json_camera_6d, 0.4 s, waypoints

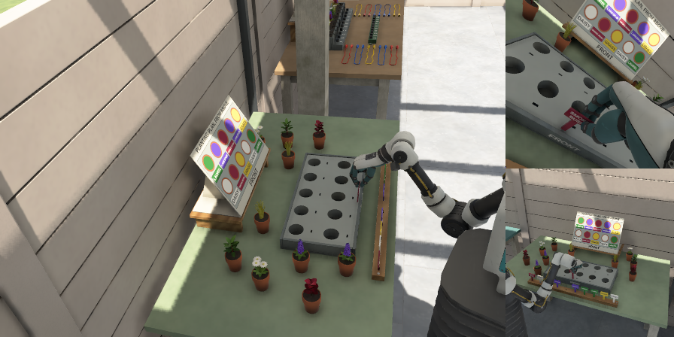R 391 55 1642, -7 77 63, -96 -21 16, 0, tips 15 39 124, 23 53 125, 7 52 125, -10 42 56, -22 42 51. Base. Camera 1161, -9 -79 -61
{"arm": {"position": [0.391, 0.055, 1.642], "rotation": [-0.255, 0.597, -0.761, -0.965, -0.211, 0.158], "gripper": 0.000, "thumb": [0.015, 0.039, 0.124], "index": [0.023, 0.053, 0.125], "middle": [0.007, 0.052, 0.125], "ring": [-0.010, 0.042, 0.056], "little": [-0.022, 0.042, 0.051]}, "base": [0.000, 0.000, 0.000]}

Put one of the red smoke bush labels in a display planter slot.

{"arm": {"position": [0.250, 0.021, 1.693], "rotation": [-0.256, 0.606, -0.753, -0.961, -0.246, 0.128], "gripper": 0.000, "thumb": [0.017, 0.060, 0.116], "index": [0.022, 0.045, 0.121], "middle": [0.006, 0.043, 0.119], "ring": [-0.011, 0.043, 0.055], "little": [-0.022, 0.042, 0.051]}, "base": [0.000, 0.000, 0.000]}
